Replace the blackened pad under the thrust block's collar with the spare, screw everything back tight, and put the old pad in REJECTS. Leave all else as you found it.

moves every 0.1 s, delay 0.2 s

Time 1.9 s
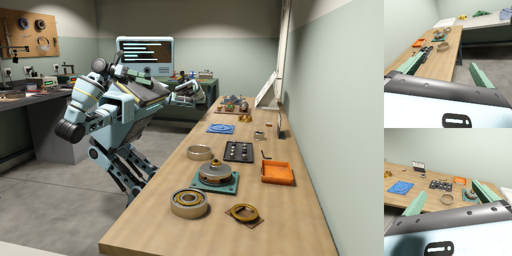C517 R451536543596522485494463407110e364590527 L488569627502524403409541508110e518601734

hold
R500498500 L500498500
R499494500e500495500 L500494500e499500496
R499489501e500490500 L499489500e497497494
R499484501e500485500 L499484500e496492495
R499480500e499481500 L500480501e496487496
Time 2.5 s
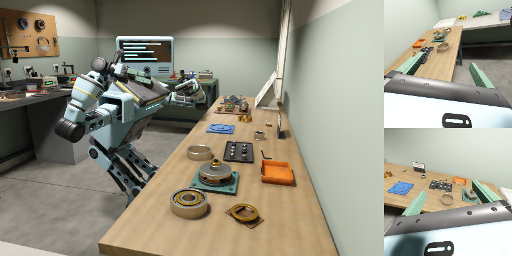C517 R450534543596522485493463407110e364589527 L488567627502524403409541508110e518601734

R500475500e498476500 L500476501e497483495
R500476500500500499500e498476501 L499476500e497483495
R500478500e498478501 L500478500500500499500e497482497
R500481500e499481501 L500481500e497483499
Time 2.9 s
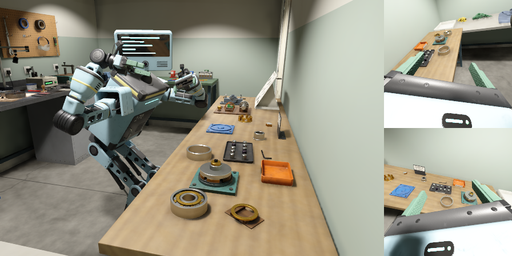C517 R450525543596522484493463407110e364580527 L488558628502524403409541508110e517596731

R500481501e499480500 L500481500e497484499
R500479500e498479501 L500479500e497482499
R500478500e498477501 L500478500e497481499
R499479500e498479501 L500480500e497482500
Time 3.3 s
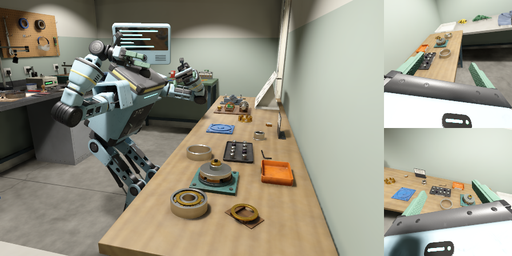C517 R450514543597521484493463407110e363569528 L488547628502524403410542508110e515586730

R499479500e498479501 L500479500e497481500
R500480500e498479501 L500479500e497481501
R500479501e498478501 L500478500e497480501
R500478501e497478501 L500478500e497480501
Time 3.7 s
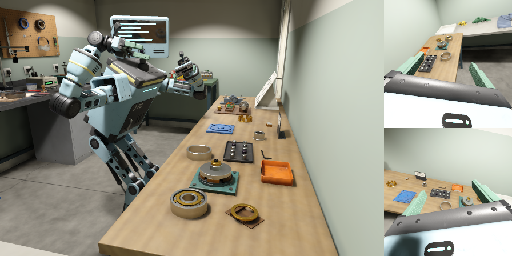C517 R450505543597521484493463407110e362559528 L487538628502524403410542508110e514577730

R500477500e497477501 L500477500e496480501
R500479500e497478501 L499479500e495480502
R499476500e496476502 L499477500e495478502
R499477500e496476502 L500477500e495478503
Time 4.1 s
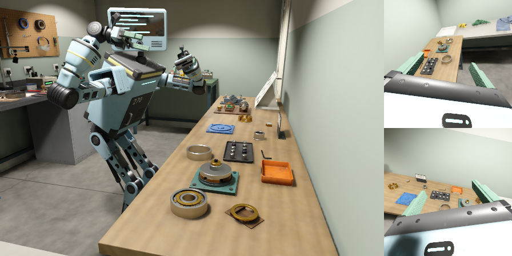C517 R450497543597521484493463407110e361551528 L487529628502524403410542508110e512571730

R500478500e496478502 L500478500e494479504
R500479500e495478502 L500480500e493480504
R501480500e494477502 L501480500e492480505
R502484500e495480502 L501484500e490483506
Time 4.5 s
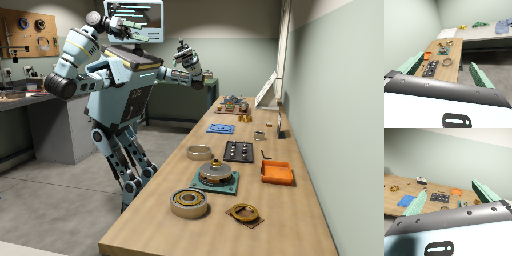C517 R449487543597521484493463407110e360541529 L487520628502524403410542508110e510561731

R502488500e496485502 L502489500e489487507
R502495500 L502495499500500501500e492494505
R503501499500499501500 L502501499e496500501
hold
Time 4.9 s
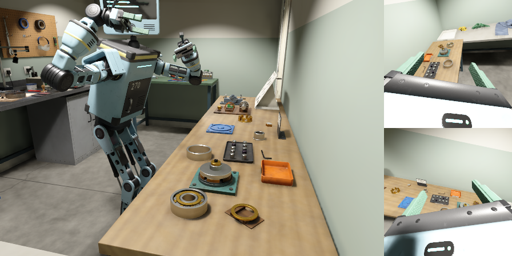C517 R450481543597521484493463407110e357532530 L488513628502524403410542508110e506553733

R500498500500500500500
hold
hold
R499499500
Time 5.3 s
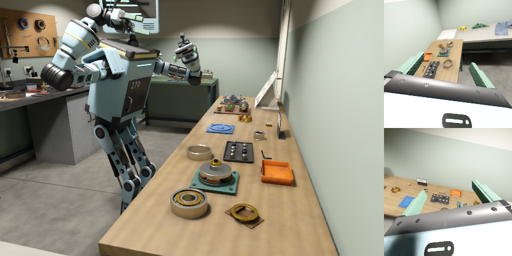C517 R451481543596522485494463407110e357532530 L488514627502524403409541508110e505554734

B502498500
B504495499
B507492498
B509488497
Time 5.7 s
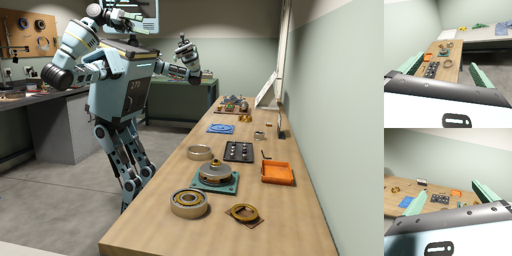C517 R451481543596522485494463407110e357532530 L488514627502524403409541508110e505554733

B512485496
B515482496
B517479495
B519476494
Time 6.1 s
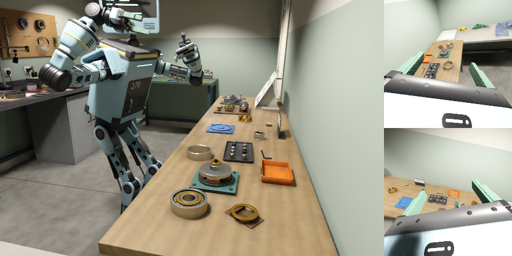C517 R452481534596522483492463407110e358532522 L490514618501524403409541509110e508554724

B521474494
B523472493
B525469492
B526467492
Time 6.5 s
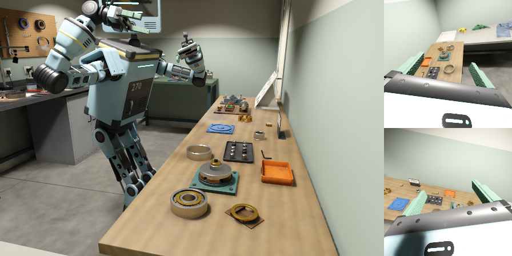C517 R454481519596522482491463408110e360532509 L494514602499524403410541511110e514554708

B528465492
B529464492
B530463491
B531462491
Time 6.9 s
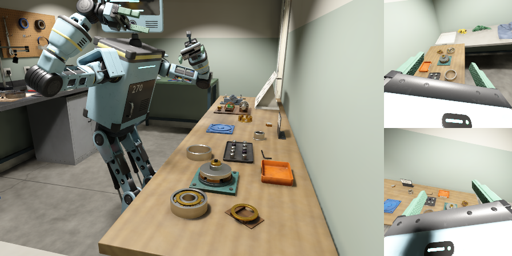C517 R456481500595522479488463408110e362532492 L498514582497524403410541513110e520554687

B532461490
B532460490
B532460491
B532460491
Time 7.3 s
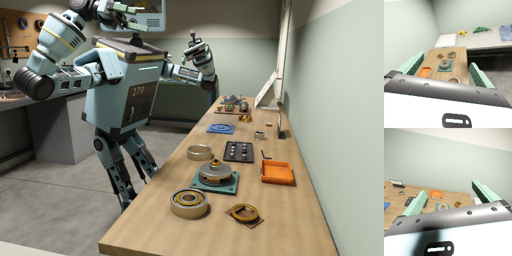C517 R457481480595522477486463408110e363532477 L501514561494524403410541516110e526554669

B532461491
B531462490
B530463491
B529464491
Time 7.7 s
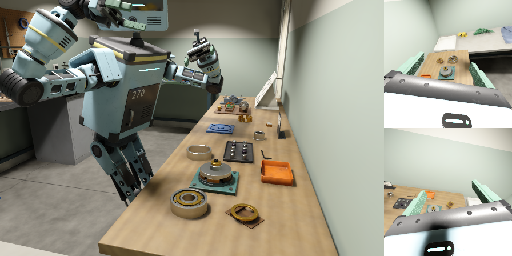C517 R459481457594522474484463409110e364532457 L505514537492524403411541518110e532554644

B528465492
B526467492
B525469493
B523471493
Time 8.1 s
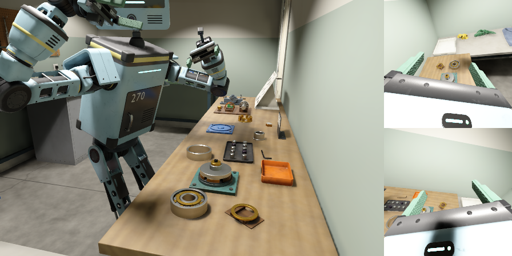C517 R459481434593522472481463409110e365532434 L508514513489524404411541521110e539554616

B521474494
B519476494
B517479495
B515482496
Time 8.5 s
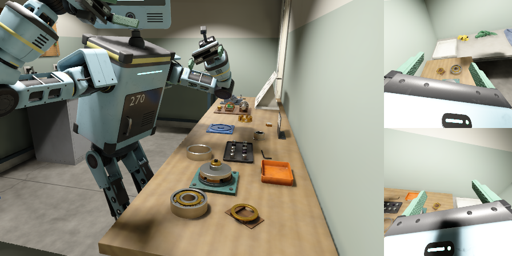C517 R459481420593522470479463409110e365532424 L509514498487524404412541522110e542554603

B513485496
B510488497
B507491498
B504495499
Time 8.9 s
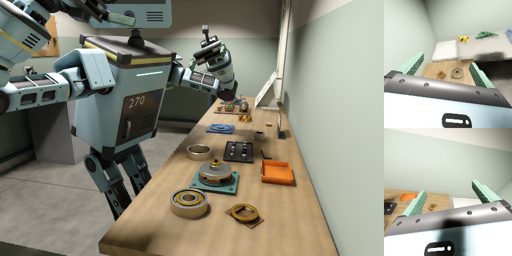C517 R459481410592522469478463410110e365532413 L510514486486524404412541524110e545554589

hold
hold
hold
hold
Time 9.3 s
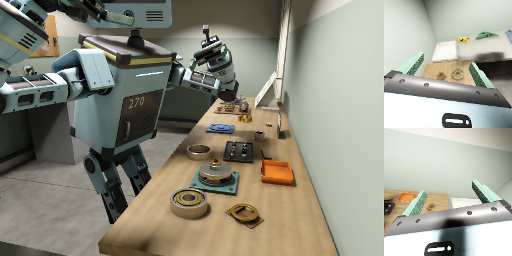C517 R459481408592522469478463410110e365532411 L510514485486524404412541524110e545554587

hold
hold
L502503499501500500500
L505509496504499500500
